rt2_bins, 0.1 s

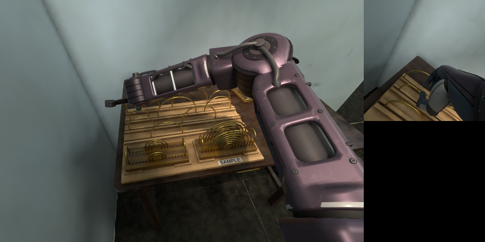R 605 40 848, 18 10 -98, 98 -2 18, 4, tips 15 28 90, 15 51 92, 5 37 62, -8 34 55, -17 33 50. Base. Head -12 46. Camera 131 -18 1244, 68 -14 -72, -20 -98 0

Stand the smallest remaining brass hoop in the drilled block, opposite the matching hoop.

0 132 130 122 129 128 128 242 128 128 128 128 128 128 128 128 128 128 128 128 128 128 128 128 128 128 128 128
